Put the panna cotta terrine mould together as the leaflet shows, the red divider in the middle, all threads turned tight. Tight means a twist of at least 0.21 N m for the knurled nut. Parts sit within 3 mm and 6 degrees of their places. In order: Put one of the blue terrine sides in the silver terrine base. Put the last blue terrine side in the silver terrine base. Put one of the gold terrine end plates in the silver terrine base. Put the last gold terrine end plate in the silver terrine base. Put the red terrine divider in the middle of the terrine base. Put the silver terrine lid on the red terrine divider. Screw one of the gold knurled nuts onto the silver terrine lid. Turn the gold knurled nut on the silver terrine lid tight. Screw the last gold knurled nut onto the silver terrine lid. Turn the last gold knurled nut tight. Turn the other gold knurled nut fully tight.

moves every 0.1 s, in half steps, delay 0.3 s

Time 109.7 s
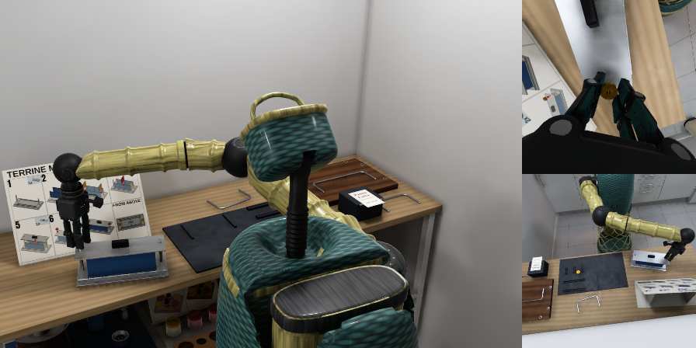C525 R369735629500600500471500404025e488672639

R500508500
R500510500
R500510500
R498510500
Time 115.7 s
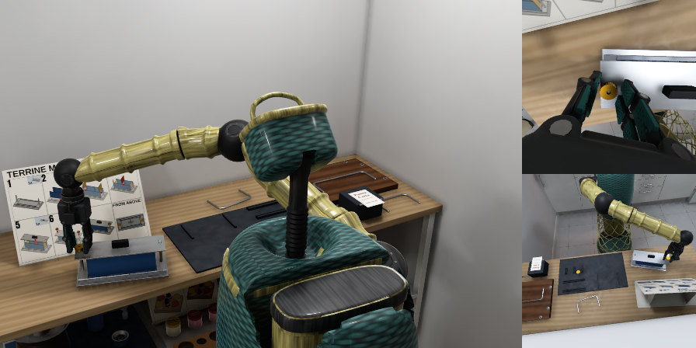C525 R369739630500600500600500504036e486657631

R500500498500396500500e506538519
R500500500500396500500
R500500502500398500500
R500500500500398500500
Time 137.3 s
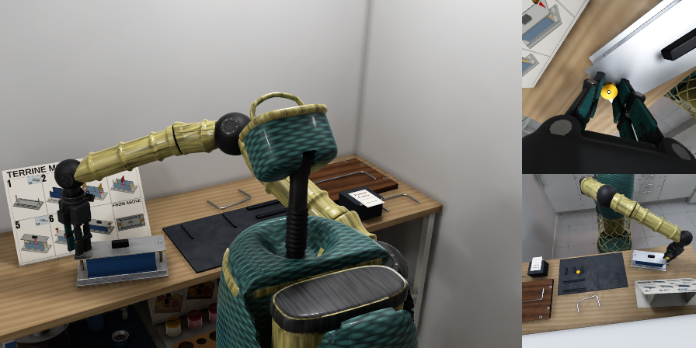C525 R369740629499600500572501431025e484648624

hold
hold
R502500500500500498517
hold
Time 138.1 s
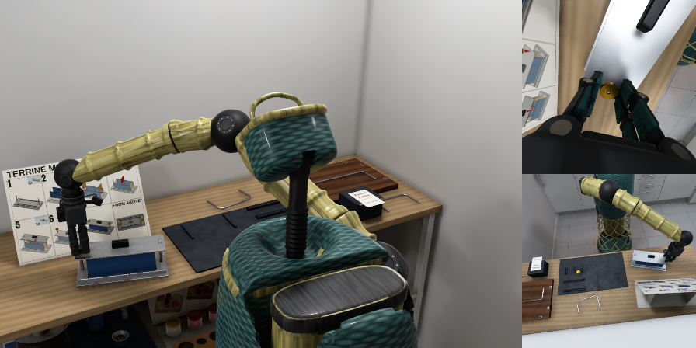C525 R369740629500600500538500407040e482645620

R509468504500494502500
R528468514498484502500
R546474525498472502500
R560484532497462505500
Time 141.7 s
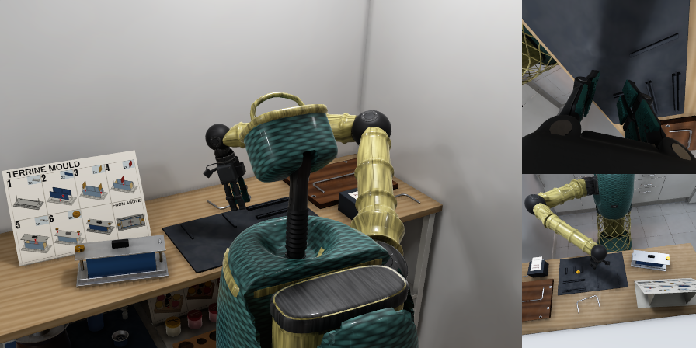C525 R488734691529595493520501598042e585660663

R567508536503456493500
R569514536503456493500
R565520535503460493500
R554528529501466496500
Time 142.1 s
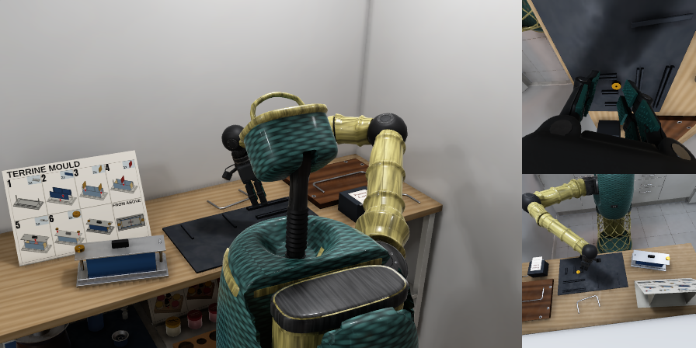C525 R503735699534594504488500599042e596661661

R540534522502474498500e541522493
R523534511502486498500e522522499
R509530504502494498500
R500520500
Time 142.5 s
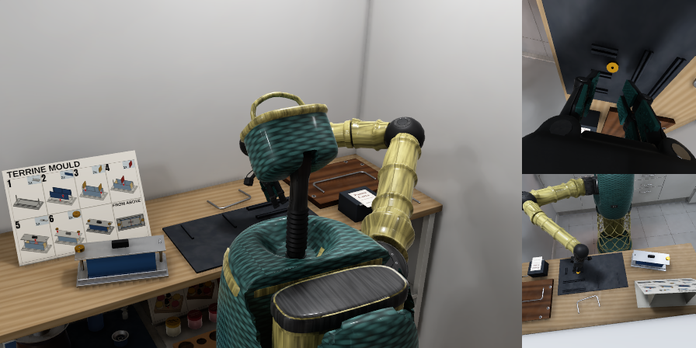C525 R517740707534593515458500591042e608663658

R498510500
R500504500
R500504498
hold
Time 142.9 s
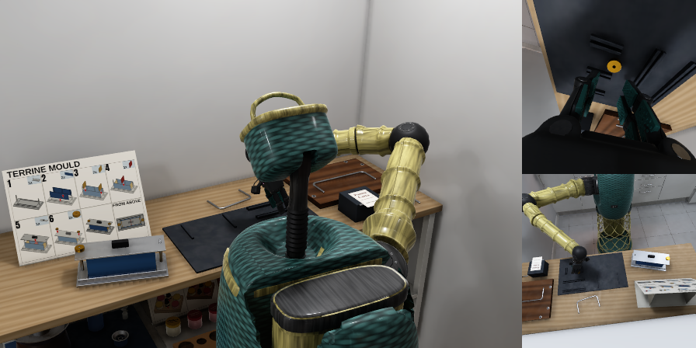C525 R521747709535592519452500588042e611667658

hold
hold
R498512498
R498526498
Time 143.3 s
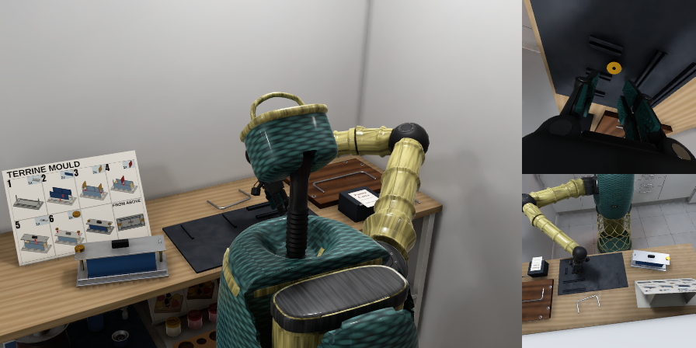C525 R521748709535592519452500588042e611667658

R498536498
R498536498
R500530498
R500520500500500502500
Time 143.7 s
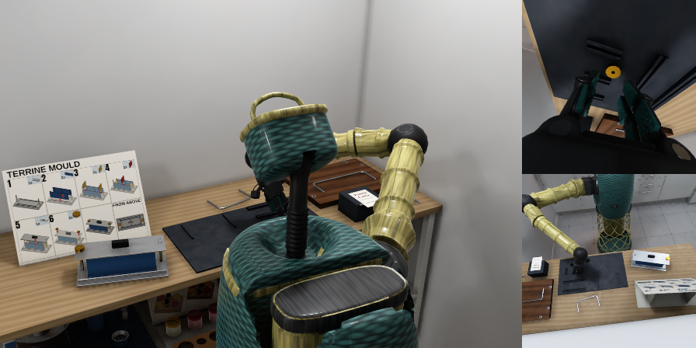C525 R520752709535592519452500588042e610668659

R500512500
R500508498
hold
hold
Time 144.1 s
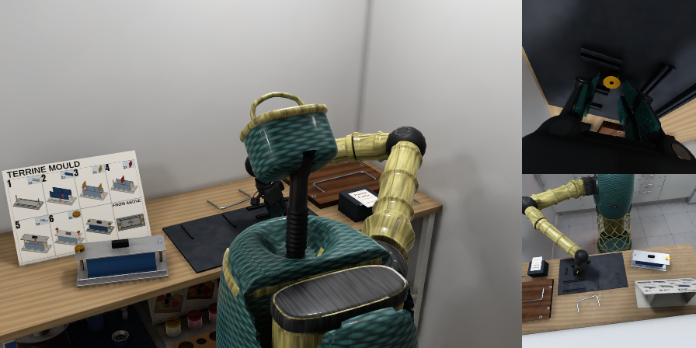C525 R520758709534592519452500588042e610671660

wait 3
R498500500500500500460
R500500500500500500460
R500500498500500500460
hold
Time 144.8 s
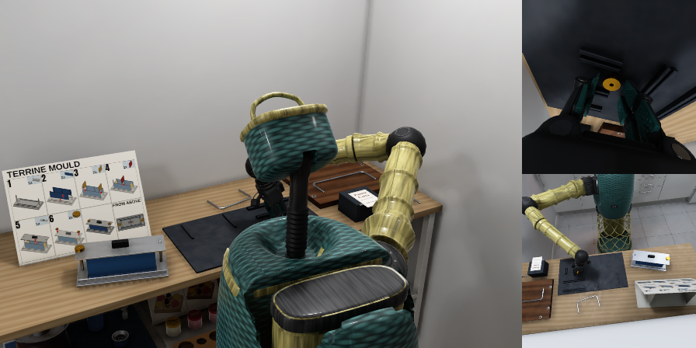C525 R520758709534592519452500588042e610671660

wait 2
R498490500
R498472500
R497450497500498500500e505488495
R492432493500494500500
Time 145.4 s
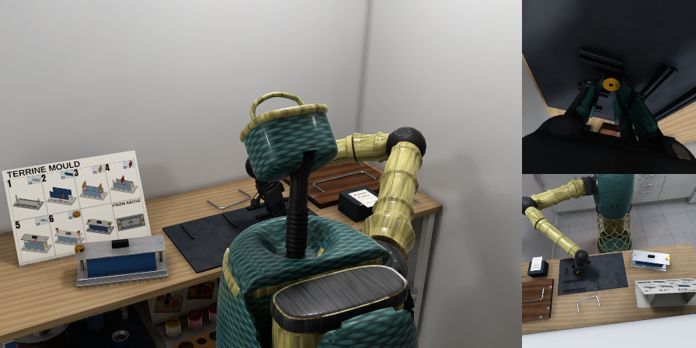C525 R520759709534592519452500588027e610671660

R479420486500484500500
R459416474500472498500
R440424462502458498500
R426442453500446500500
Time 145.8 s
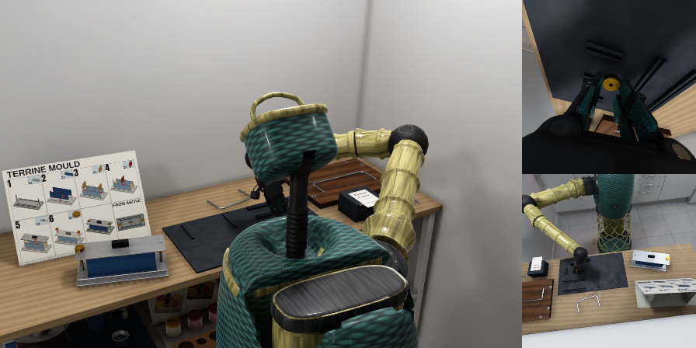C525 R520749708533592519450500587027e611668659

R419462448500440500500e478482501
R416476447500438500500e474490504
R414488445498438500500e473492506
R414492445498436500500e473494506
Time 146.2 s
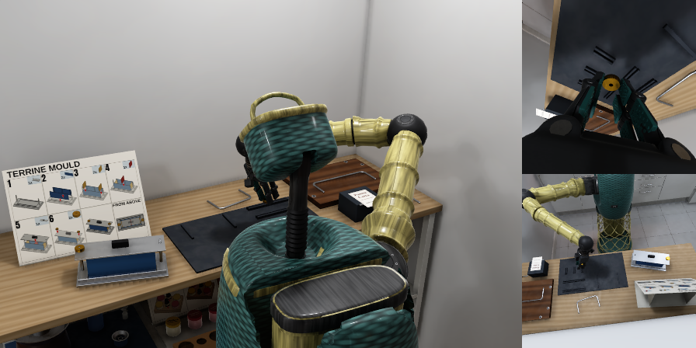C525 R507733700526592529426500567027e608659657

R414498445500436502500e473500508
R414500445500436502500
R414500445498436502500
R414500443498436500500
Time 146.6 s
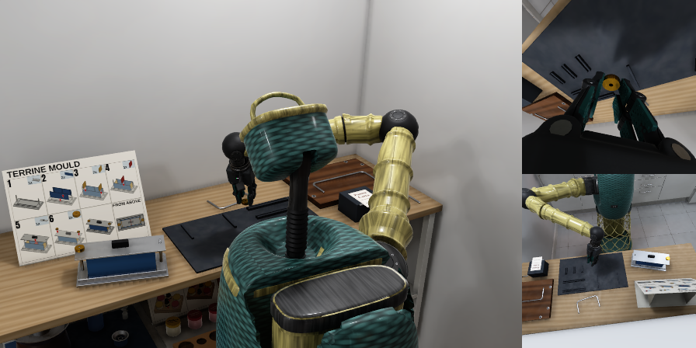C525 R489729688510592537403501525027e601657658

R414502443500436500500e464510512
R414502443500436502500e462516513
R414502443498436502500e460516513
R414500443498436502500e457514512
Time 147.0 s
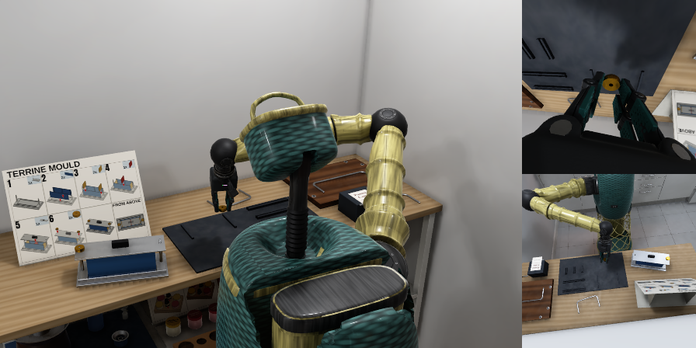C525 R470729676492592538403501476027e593656660

R414500443498436502500e454518512
R414500443498436502500e447522512
R414502443498436502500e445524512
R416504443500436500500e441530513
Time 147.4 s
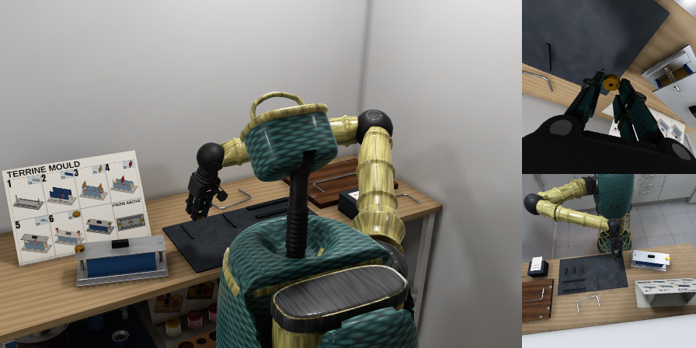C525 R451729664475592529426501433027e583659662

R423504448500442502500
R435506457498452502500
R452506468498464500500
R465508479498474500500
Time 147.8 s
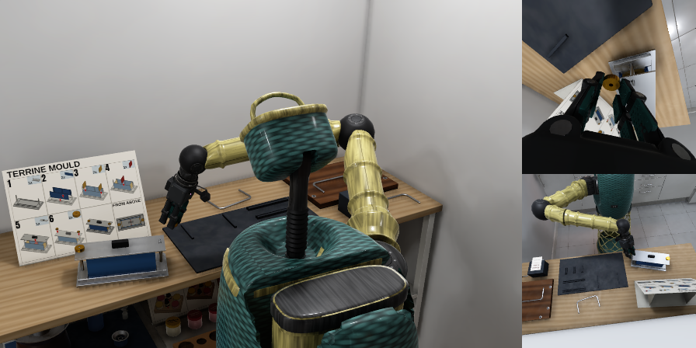C525 R432730651464592514466501406027e570664665

R477506487500484502500
R490508492500492502500
R497508497
R500504500
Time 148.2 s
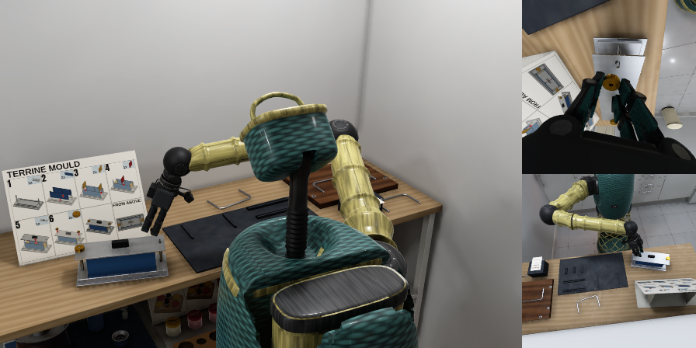C525 R420731643462592502495500400027e560669666

R500502500
hold
hold
hold
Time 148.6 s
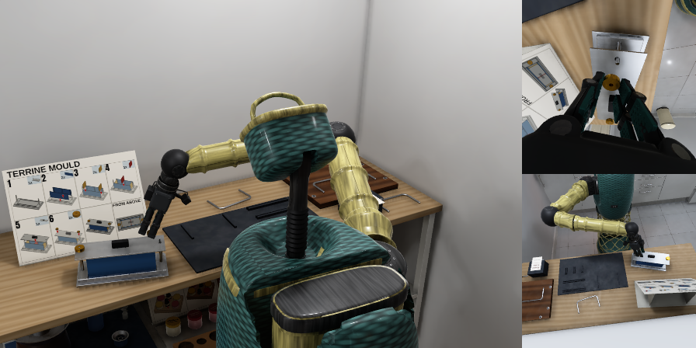C525 R419732642461592500499500400027e558670666

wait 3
R502500500
R506500499
R510500498
R510498500
R510498500
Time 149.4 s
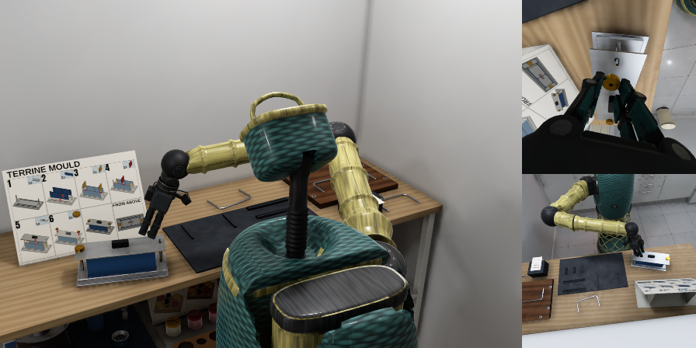C525 R419733642461592500499500400027e559670666

R510500498
R510500498
R510500500
R510500500
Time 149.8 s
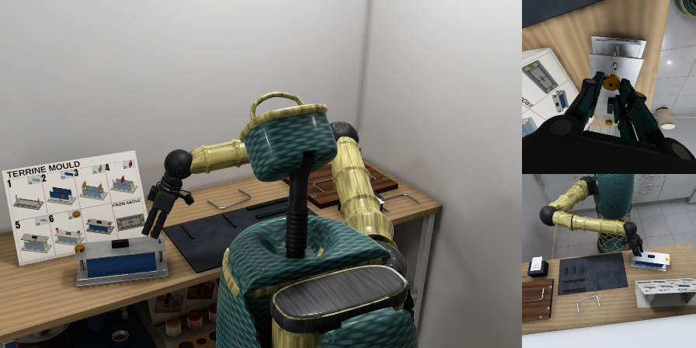C525 R421733642461592500499500400027e561670667

R510500500
R508502498
R504506499
R500510500
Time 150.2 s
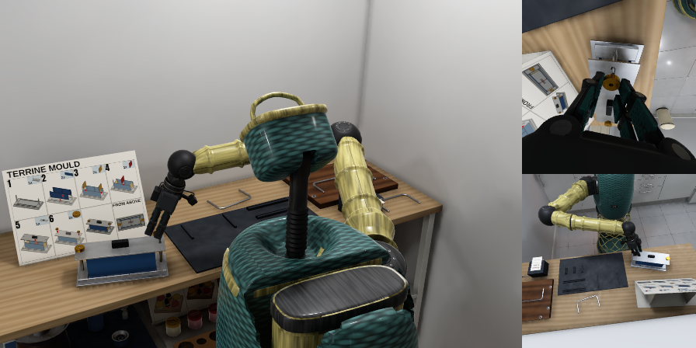C525 R424733642461592500499500400027e563670667

R500510498
R500508498
R500508498
R500510500
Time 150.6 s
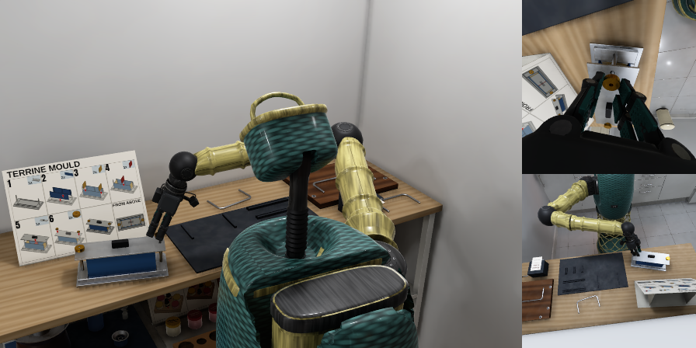C525 R425735642461592500499500400027e564671667

R500510500
R500510500
R500508498
R500506498
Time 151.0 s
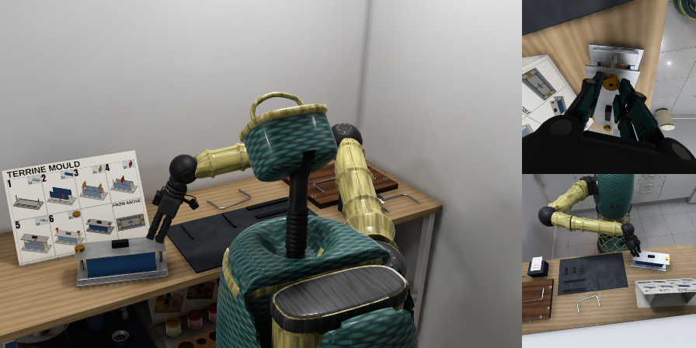C525 R425737642461592500499500400027e564671667

hold
hold
R500500500
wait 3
R500500500500500500510
R500500500500500500509
hold
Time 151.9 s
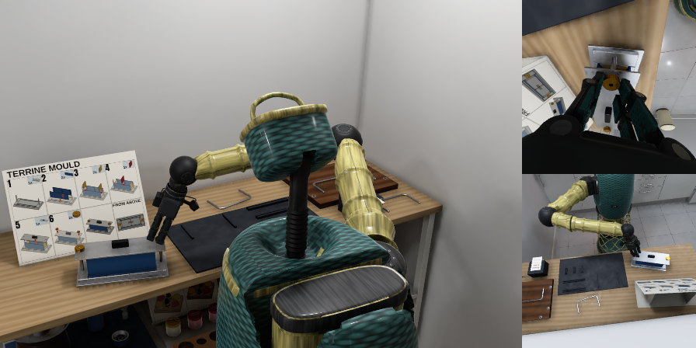C525 R425738642461592500499500400027e564672667

hold
R500500498500500498500
R500504498500500492500
R500506498501498485500
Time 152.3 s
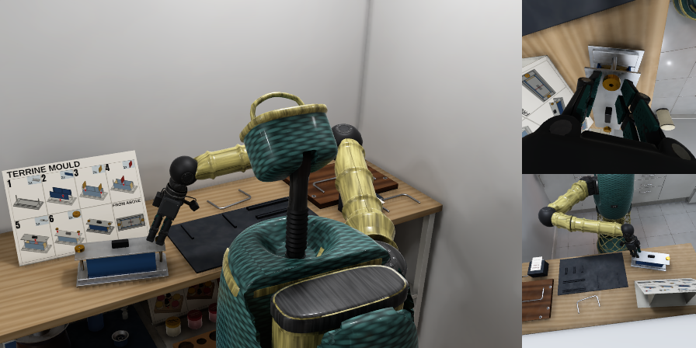C525 R425738642461592500499500400036e564672667

R500506498500500482500
R502504502501500475500
R504502501500500471500
R504502499499500469500
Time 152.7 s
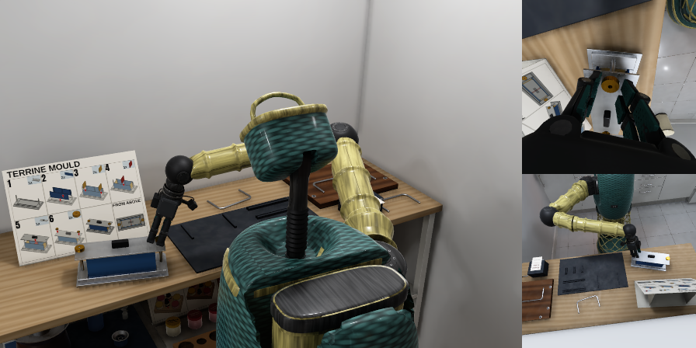C525 R425739642468595500499500400036e561671667

R502502500500500473500
R502500500502500479500
R502500500501500485500
R500500500500500490500
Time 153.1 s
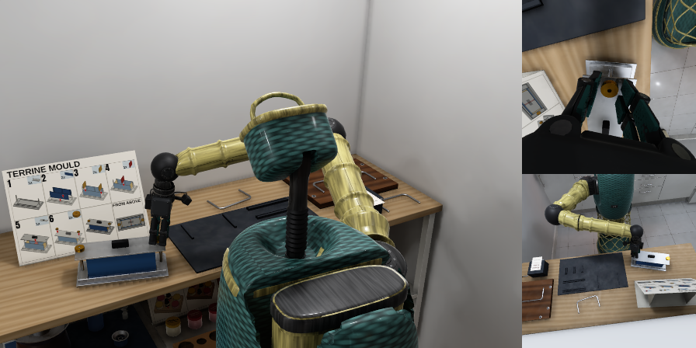C525 R426739642489599500499500400036e551666664

R500500500501500494500
R500500498501500496500
hold
R500500500
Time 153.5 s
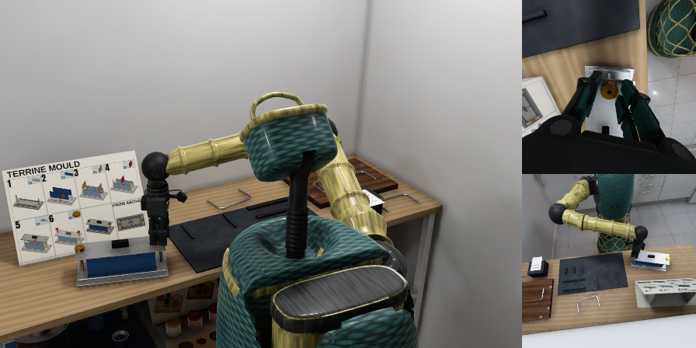C525 R426739642499600500499500400036e544664663

hold
hold
hold
R500500498500500500481
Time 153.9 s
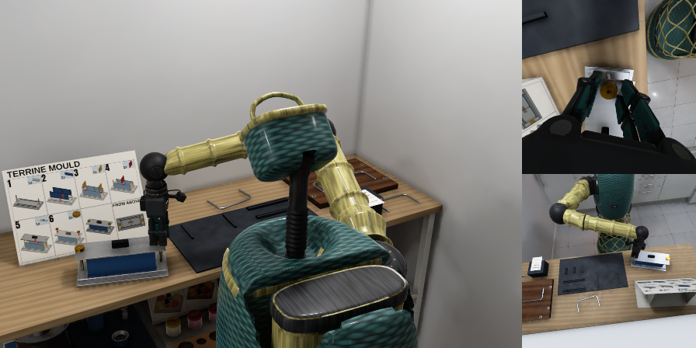C525 R426739642500600500499500400036e543664662

hold
hold
hold
R500498500500506500500
R500498500500520500500
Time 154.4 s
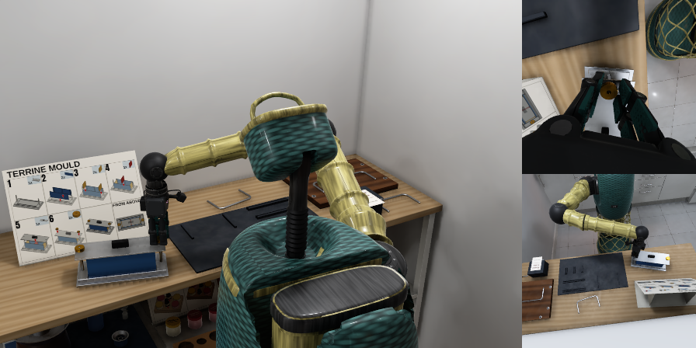C525 R426739642500600500499500400025e543664662

R500498500500540500500
R500498500500564500500
R500500500500582500500
R500500500500594500500
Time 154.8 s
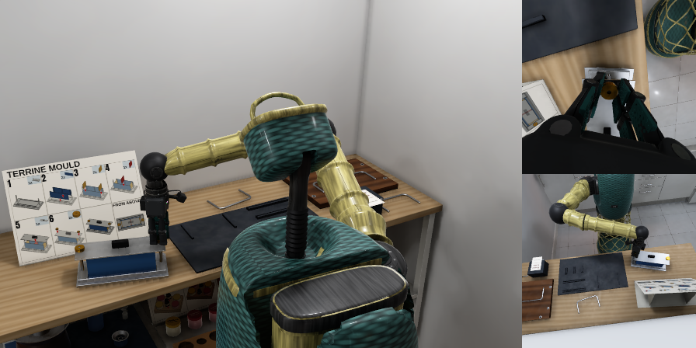C525 R426739642500600500492500400025e543663662

R500500500498600500500
R500500500498602500500
R500500500500604500500
R500500500500604500500
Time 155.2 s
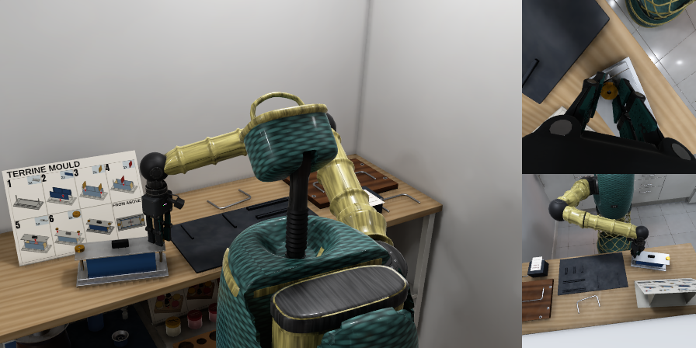C525 R426739642500600500437500422025e542658660

R500500500500602500500
R500500500500602498500
R500500500500604498500e486454474
R500500500500606500500
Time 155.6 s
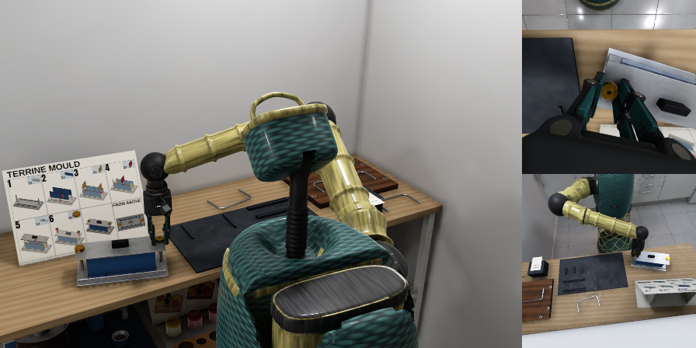C525 R426739642500600500400500490025e541651657

R500500498502606500500
R500500500500608498500
R500500500500608500500e479450462
R500500500502608500500
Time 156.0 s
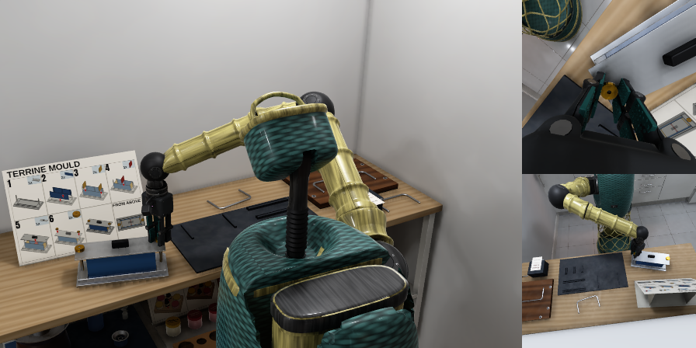C525 R426739642500600500424500565025e539641652

R500500500502608498500
R500502500500608498500
R500502500500608500500e470448447
R500502500502608500500
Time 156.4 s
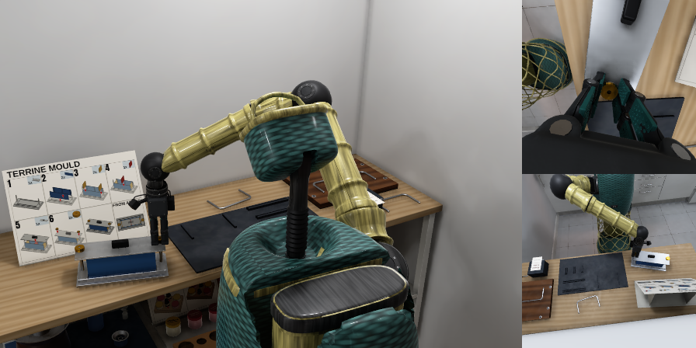C525 R426739642500600500497500600025e535631644

R500502500502608498500
R500502500500608498500
R500502500502608498500e456456432
R500502500502608498500
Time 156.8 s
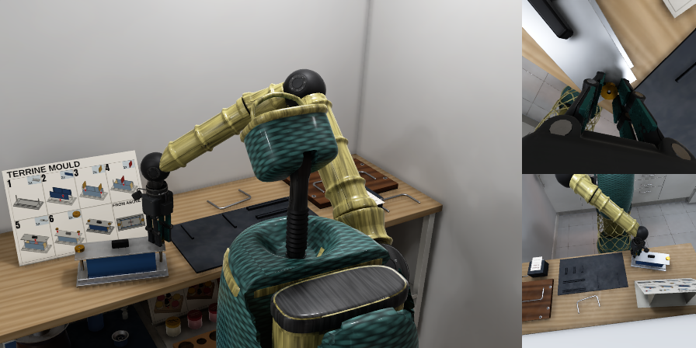C525 R426739642499600500572501570025e529620633

R500502500502608498500e451462425
R502502502502608498500
R502502502502606498500
R502502502502596498500e471488461
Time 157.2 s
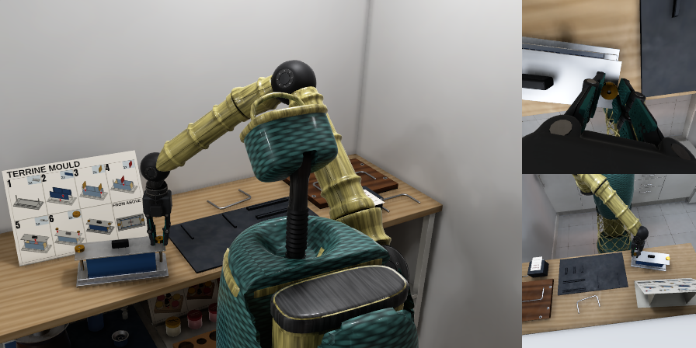C525 R426739642499600499600501493025e521611620

R502502500502582498500e498502502
R502502502500570498500e514510526
R502502502500558500500e519512531
R502502500500534500500
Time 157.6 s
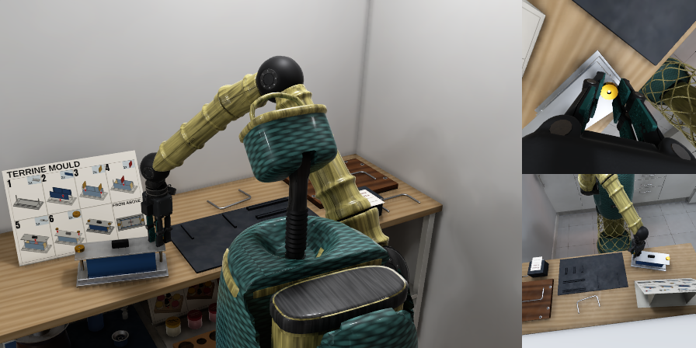C525 R426739642499600500565500424025e513606607

R502502500500512500500
hold
hold
R500500500500500500500
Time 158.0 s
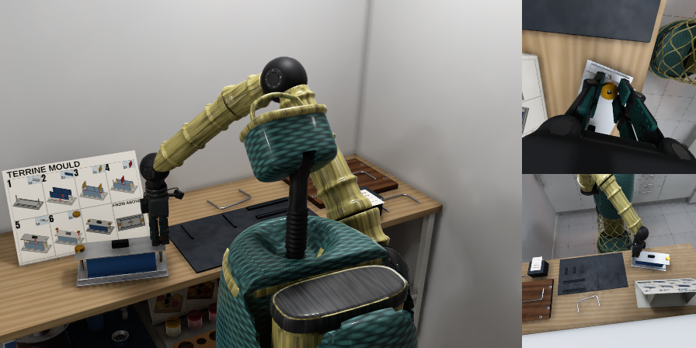C525 R426739642500600500528500404025e515607612

hold
hold
hold
R502500500500482500511e516512527
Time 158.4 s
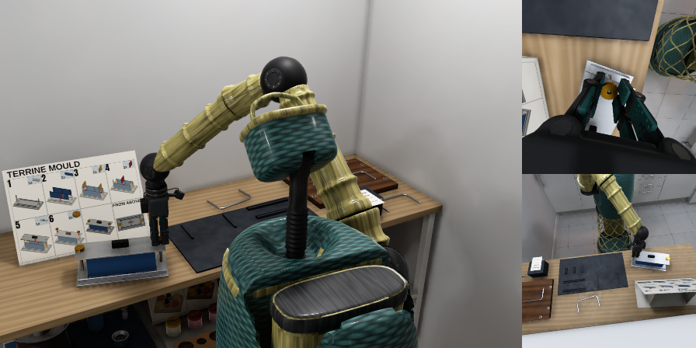C525 R426739642500600500526500403025e515607611

R502502500500462500500e532524552
R502502502500442500500
R500500502500422500500
R498498498500406500500
